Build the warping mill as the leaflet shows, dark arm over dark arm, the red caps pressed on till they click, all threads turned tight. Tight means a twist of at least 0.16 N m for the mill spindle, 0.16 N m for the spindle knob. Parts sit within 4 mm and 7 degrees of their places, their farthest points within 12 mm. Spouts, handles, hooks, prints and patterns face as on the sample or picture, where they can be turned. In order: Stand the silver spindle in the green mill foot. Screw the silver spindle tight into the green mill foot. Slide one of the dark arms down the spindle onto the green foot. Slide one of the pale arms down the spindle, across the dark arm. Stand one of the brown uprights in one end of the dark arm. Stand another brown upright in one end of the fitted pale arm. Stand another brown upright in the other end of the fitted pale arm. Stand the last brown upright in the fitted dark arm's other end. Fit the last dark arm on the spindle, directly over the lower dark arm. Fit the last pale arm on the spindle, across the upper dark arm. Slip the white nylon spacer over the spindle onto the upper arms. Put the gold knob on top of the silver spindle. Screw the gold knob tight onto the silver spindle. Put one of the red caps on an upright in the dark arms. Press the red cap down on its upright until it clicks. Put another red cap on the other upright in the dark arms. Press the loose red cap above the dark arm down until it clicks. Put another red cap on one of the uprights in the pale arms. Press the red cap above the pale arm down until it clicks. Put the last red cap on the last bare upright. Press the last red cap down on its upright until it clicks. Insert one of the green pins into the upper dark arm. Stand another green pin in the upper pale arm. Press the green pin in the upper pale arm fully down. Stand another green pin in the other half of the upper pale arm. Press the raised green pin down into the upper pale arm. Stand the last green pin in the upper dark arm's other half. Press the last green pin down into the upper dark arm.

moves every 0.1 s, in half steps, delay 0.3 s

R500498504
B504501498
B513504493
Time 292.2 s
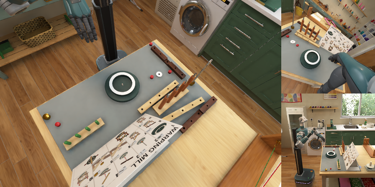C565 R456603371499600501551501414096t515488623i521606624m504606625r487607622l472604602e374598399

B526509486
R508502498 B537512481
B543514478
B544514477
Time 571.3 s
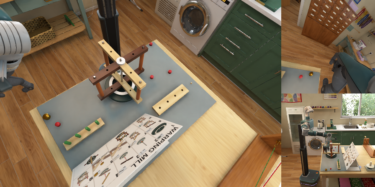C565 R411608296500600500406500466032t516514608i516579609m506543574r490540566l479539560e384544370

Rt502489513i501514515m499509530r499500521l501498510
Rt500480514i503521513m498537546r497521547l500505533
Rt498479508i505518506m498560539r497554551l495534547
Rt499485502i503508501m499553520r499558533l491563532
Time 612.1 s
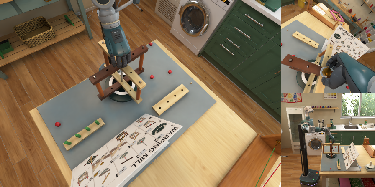C565 R492612345490598515558518421038t515520624i521573626m504574625r488574622l472576609e403539361

R498498506500414500500
R498498506500414500500e504512496
R500500506500410500500
R498500506498404500500e526522487
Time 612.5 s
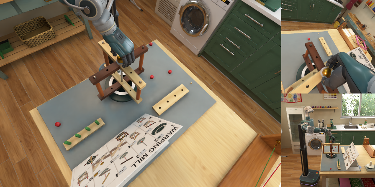C565 R491612345483598506595517475038t515520624i521573626m504574625r488574622l472576609e398538363

R496500506498400498500
R496498504500394498500e545522482
R496500502500390500500
R498498502498388500500e565506481
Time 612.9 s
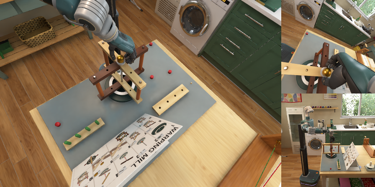C565 R491612345484598493590517541038t515520624i521573626m504574625r488574622l472576609e402542361

R498500502498386500500
R496498500498386500500
R496500498498388502500e558498492
R498500498498388502500
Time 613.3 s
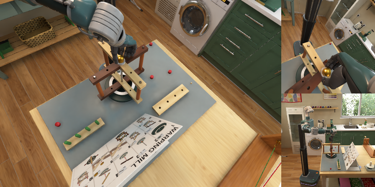C565 R490612345495599484531517594038t515520624i521573626m504574625r488574622l472576609e413546357

R500498498498394502500e546492496
R500498498498412502500
R500498500498438500500
R500500500498468500500e512492500
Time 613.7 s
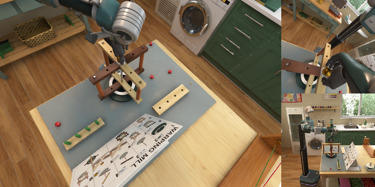C565 R490612344509599486451517586038t515520624i521573626m504574625r488574622l472576609e425546355

hold
hold
hold
Rt500505500i500495500m500496500r500495500l500495500
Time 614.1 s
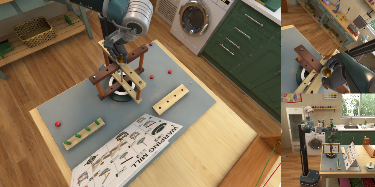C565 R490612343514598490422518561038t515520624i521573626m504574625r488574622l472576609e429544355

hold
Rt500505500i500494500m500496500r500495500l500495500
Rt500504500i500494500m500496500r500495500l500495500
Rt500504500i500494500m500496500r500495500l500495500
Rt500504500i500499500m500496500r500495500l500495500
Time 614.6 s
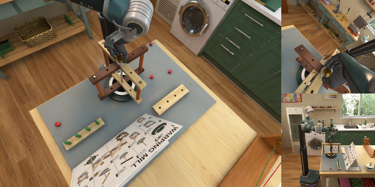C565 R490612343514598489423518561032t515524624i521569626m504571625r488570622l472572609e429543355

Rt500502499i499497499m501500500r500495500l500495500
Rt501509497i499494498m500499499
Rt501512497i499492498m500498499
Rm500497499
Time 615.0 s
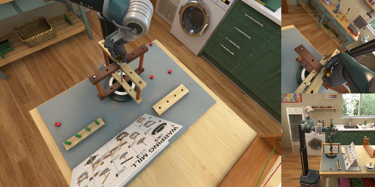C565 R490612343514598489423517561025t515526625i522565626m504568625r488564622l472566609e429543355

R500498506500510500500m500496499
R500498506500536500500t500511497i500492498
R500500508500566500500t500512497
R502500510500590500500e468508503
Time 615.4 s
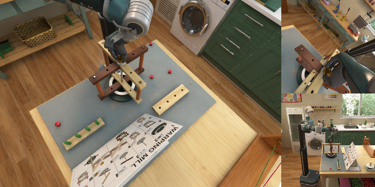C565 R490612343514598489423517561023t515528624i521565626m504568625r488561622l472563609e430543355

R502498510500606498500t501513497e458504504
R504498510500610500500t501515496i499492498e450504506
R504500508500612500500t502516496i499491498m501496499e444504508
R506500508500612500500t502516495i499491497e436504512
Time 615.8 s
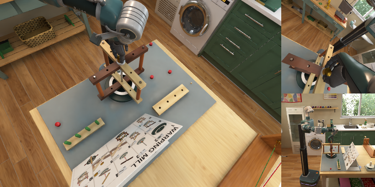C565 R490613344508599485457517589023t515528624i522564626m504567625r488561622l472563609e426545355

R506500508500612500500e439500514
R506500506500612500500m500495498e437492518
R508498504498610500500
R508498504498604500500e455480518
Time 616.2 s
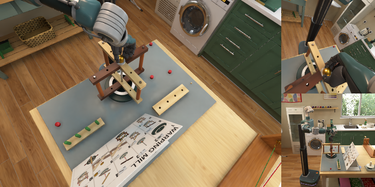C565 R490612345493598484537517591023t515528624i522564626m504567625r488561622l472563609e414545357

R508498502500598498500e471464515
R506498502500592498500e477460515
R506498500500586500500
R506498500500584500500
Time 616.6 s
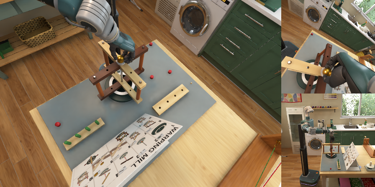C565 R491613345483598494592518536022t515528624i522563625m504567625r488561622l472563609e402542360

R504498500500584500500e500500500
R504498500500584500500
R504498498500588500500
R504498498500596502500
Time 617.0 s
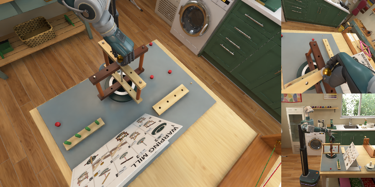C565 R492613345483598506594518472022t515528624i522563625m504567625r488561622l472563609e400535363

R502498498500604502500e544492486
R500498498500610500500
R500498498500612502500
R498498498500614502500e571496483
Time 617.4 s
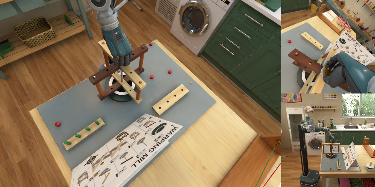C565 R492613345490598516558518420022t514528624i522563625m504567625r488561622l472563609e403535361

R496498498500614502500t504516496
R496498500500614502500
R496498502502606502500e554510492
R496498504502588502500
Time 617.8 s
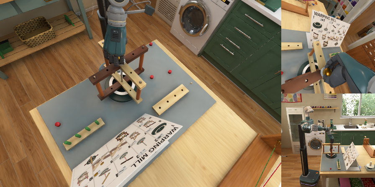C565 R492613344505598518481519404022t514528624i522563625m504568625r488561622l472563609e416534358

R496498504502560502500
R498500504502530500500
hold
R500498504
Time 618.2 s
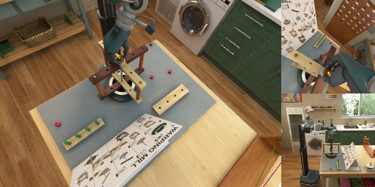C565 R492613343515598510419518444022t515529624i522563625m504568625r488561622l472563609e427536356

hold
Rt501508498i499495499m500497499
Rt500501500i500499500m500499500
Rt500499500i500501500m500501500r500501500l500501500
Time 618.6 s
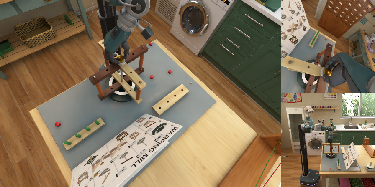C565 R491613343516598509413519455022t516529624i522564625m504568625r488561622l472563609e428537355

Rt500499500i500501500m500502500r500502500l500502500
Rt500499500i500502500m500503500r500503500l500503500
Rt500498500i500503500m500503500r500504500l500503500
Rt500493500i500508500m500505500r500510500l500510500
Rt500494500m500503500r500510500l500510500
Ri499505500m500501500
hold
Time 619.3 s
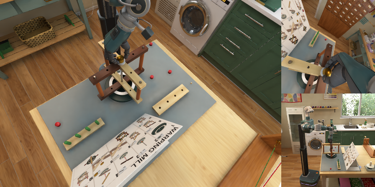C565 R491613343516598509413519455028t515526624i522567626m504571625r488564622l472565609e428537355

R502500504498486502500
R502500504498460502500
R504498504498432500500
R504498504498408500500e456488506
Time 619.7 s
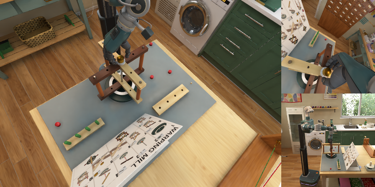C565 R491613343516598509413519455038t515520624i521573626m504574625r488574622l472575609e428537356

R504500506498394500500
R504500506498390500500e438492512
R504498506498388500500
R504498508498388500500e431502519
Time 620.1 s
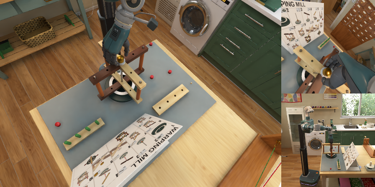C565 R492613343510598514443518420038t515520624i521574626m504573625r488574622l472575609e422535356

R504500508498390500500e435506519
R502498508498394498500e441506520
R502498508498400498500e455496518
R500500506498410498500e470496513
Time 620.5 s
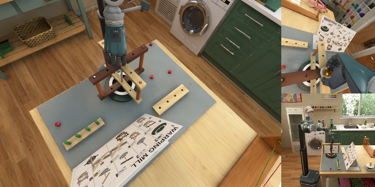C565 R492613344497599517522517404038t515520624i521574626m504573625r488574622l472575609e408534359

R500498504498418496500
R500500506500422498500
R498498506500424498500e496510500
R498498504500422498500
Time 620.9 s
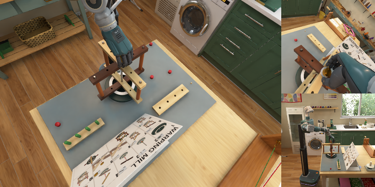C565 R492613345488599509582515444038t515520624i521574626m504573625r488574622l472575609e399534363

R498498504500418498500
R498500506500412498500
R498500504500406498500e535526483
R498500504500398498500
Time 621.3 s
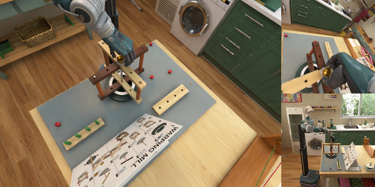C565 R491612345487599501599513498038t515520624i521574626m504573625r488574622l472575609e398537363

R498500502500392498500
R496500502502388500500e569518479
R498498500502386500500
R500498500500386500500e581500485
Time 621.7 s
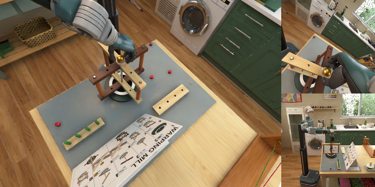C565 R491613345491599493577512562038t515520624i521574626m504573625r488574622l472575609e405543359

R498500500500388500500
R498500498500388502500e572496493
R500500498500390502500
R502498498498406502500e544488500
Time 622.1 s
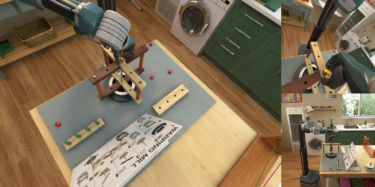C565 R490613344500600491505509599038t515520624i521574626m504573625r488574622l472575609e421546355

R500500500498428502500
R500498500498460502500
R500500502498486502500
hold
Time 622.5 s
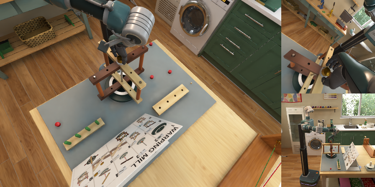C565 R491613344507600494433509574038t515520624i521574626m504573625r488574622l472575609e433544354

hold
Rt500503500i500497500m500498500r500497500l501497500
Rt500506500i500494500m500496500r500495500l501494500
R500498504500500500500m500496500r500495500
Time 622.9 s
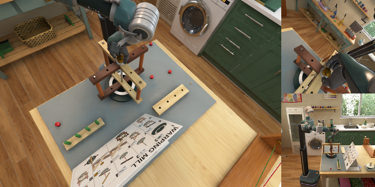C565 R490613343507600495421508560038t515520624i521574626m504573625r488574622l472575609e435544355

Rt500505500i500494500m500496500r500495500l500495500
Rt500504500i500494500m500496500r500495500l500495500
Rt500499500i500494500m500496500r500495500l500495500
Ri500499500m500496501r500495500l500495500
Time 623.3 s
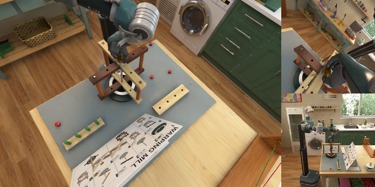C565 R490613343507600495421508561029t515525624i521568626m504570625r488569622l473570609e435543355

Rm500495500r500495500l500495500
R502500502m500495500r500495500l500495500
Rt500508499i500494499m501498499r500496500l500497500
Rt501520495i500487497m501495498
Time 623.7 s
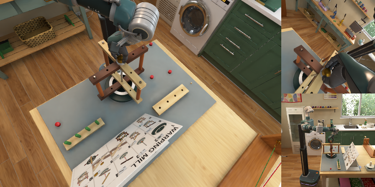C565 R490613344507600495421508561026t515524625i521565626m504565626r488563622l473564609e434543355

Rt503530489i499482494m501492496
R502498502500504500500t502524492i499485495m500492497
R502498504500528500500t501521493i499486495
R500498506500554500500e486508499
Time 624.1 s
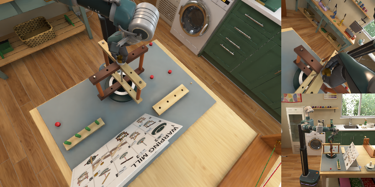C565 R490613343507600495421508561022t516527624i521563626m504565626r488558622l472560609e435544355

R500498508500580498500t502522493i499485495
R502500508498600498500t502520493i499486495e452506502
R502498508500608500500e442508504
R504498508500608500500t502522493e436504506
